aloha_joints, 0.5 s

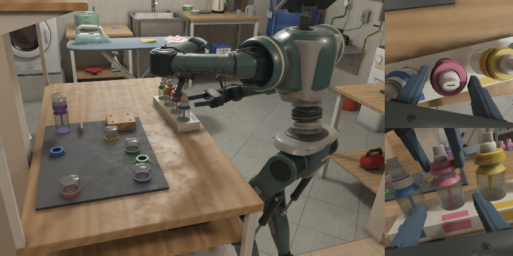R joints 39 19 -79 102 -18 -12 -119, 400 170 79, 39 92 -7, 92 -39 -1, 70. L joints 91 53 -93 122 -108 95 112, 430 240 129, 24 23 -94, 69 -73 0, 60. Torso joints 417. Base. Camera -602 1170 639, 64 -63 -44, -69 -72 3
[1.593, 0.928, -1.618, 2.127, -1.890, 1.665, 1.946, 0.54, 0.684, 0.334, -1.381, 1.782, -0.322, -0.205, -2.073, 0.64, 0.417, 0.000, 0.000, 0.000]

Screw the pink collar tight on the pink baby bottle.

[1.586, 0.925, -1.597, 2.090, -1.835, 1.674, 1.998, 0.62, 0.687, 0.327, -1.382, 1.777, -0.321, -0.206, -2.073, 0.64, 0.417, 0.000, 0.000, 0.000]
